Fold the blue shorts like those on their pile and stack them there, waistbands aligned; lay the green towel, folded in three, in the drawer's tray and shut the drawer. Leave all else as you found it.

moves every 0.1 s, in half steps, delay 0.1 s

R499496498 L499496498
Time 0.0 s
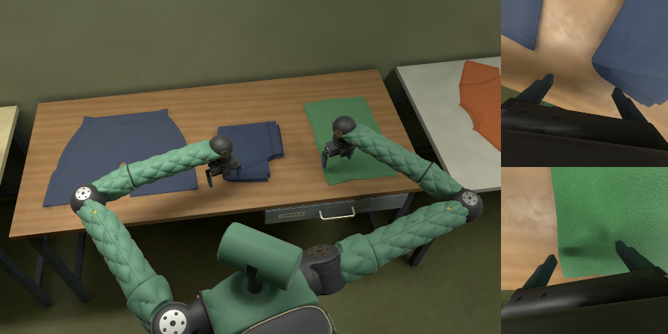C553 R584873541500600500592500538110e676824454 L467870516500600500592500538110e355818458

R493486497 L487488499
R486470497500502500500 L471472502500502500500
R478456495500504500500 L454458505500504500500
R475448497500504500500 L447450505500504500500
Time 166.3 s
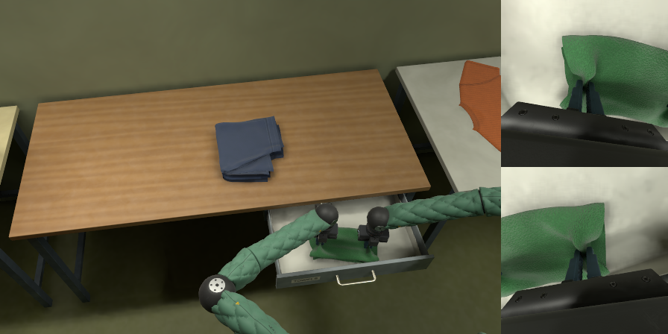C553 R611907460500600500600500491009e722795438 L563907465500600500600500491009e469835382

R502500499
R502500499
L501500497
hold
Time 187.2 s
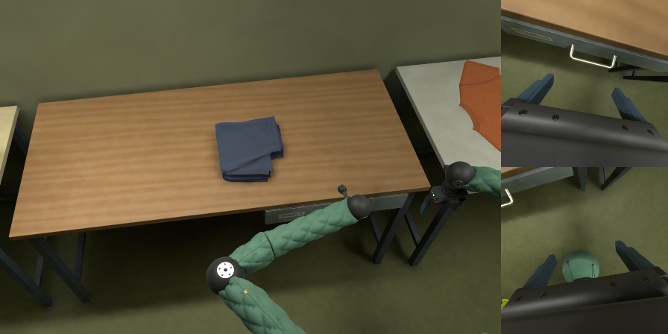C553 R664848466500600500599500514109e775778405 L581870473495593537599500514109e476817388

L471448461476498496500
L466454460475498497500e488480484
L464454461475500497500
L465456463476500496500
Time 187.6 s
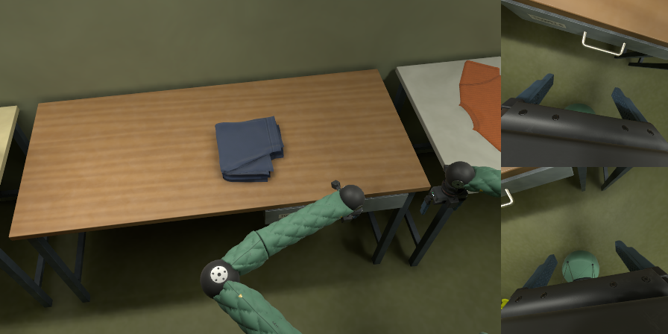C553 R664848466500600500599500514109e775778405 L575860465497598520599500515109e473812384

L463462467479500497500
L462466470480500498500
L465468475482500497500
L474476481487500499500
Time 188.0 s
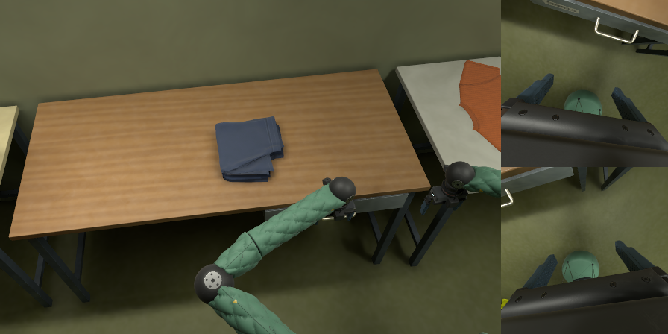C553 R664848466500600500599500514109e775778405 L568853459499600506599500514109e469809379

L486486490493500500500
hold
L501498497
hold
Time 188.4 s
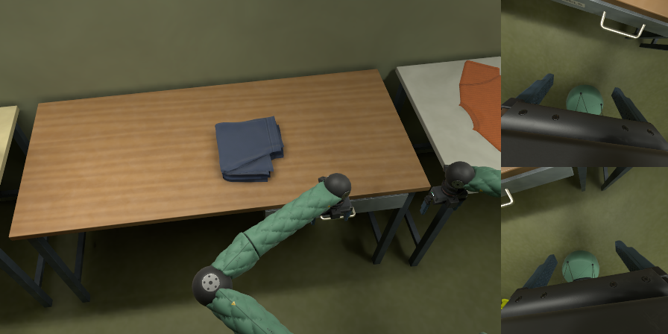C553 R664848466500600500599500514109e775778405 L565850457500600501599500514109e468809377

L499498498
hold
hold
hold
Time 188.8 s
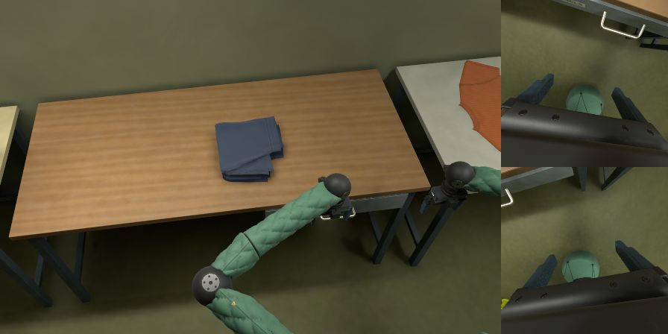C553 R664848466500600500599500514109e775778405 L565850457500600501599500514109e468809377

hold
hold
hold
hold
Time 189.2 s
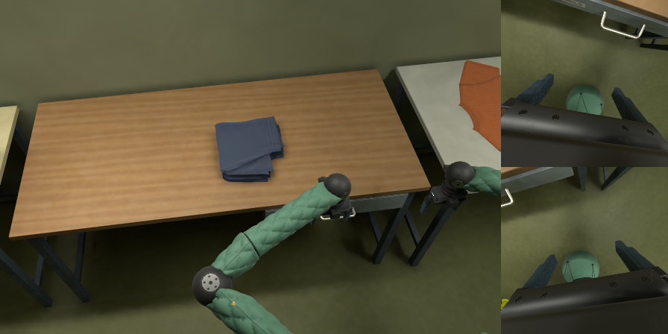C553 R664848466500600500599500514109e775778405 L565850457500600501599500514109e468809377

done
